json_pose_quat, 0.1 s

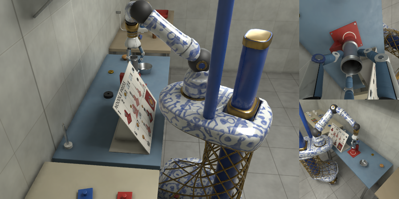R 508 -109 206, -2 3 -100, -90 43 3, 43, tips 0 -25 146, 28 16 146, -28 16 147. Base. Camera -318 1059 928, 43 -70 -58, -85 -52 -1
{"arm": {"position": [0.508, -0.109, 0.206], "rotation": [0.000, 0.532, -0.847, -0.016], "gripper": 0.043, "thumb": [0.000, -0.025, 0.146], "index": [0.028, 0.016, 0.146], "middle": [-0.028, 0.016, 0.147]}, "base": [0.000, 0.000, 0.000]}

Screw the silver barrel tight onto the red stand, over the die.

{"arm": {"position": [0.509, -0.109, 0.204], "rotation": [0.002, 0.593, -0.805, -0.016], "gripper": 0.046, "thumb": [0.000, -0.028, 0.146], "index": [0.028, 0.017, 0.146], "middle": [-0.030, 0.015, 0.146]}}
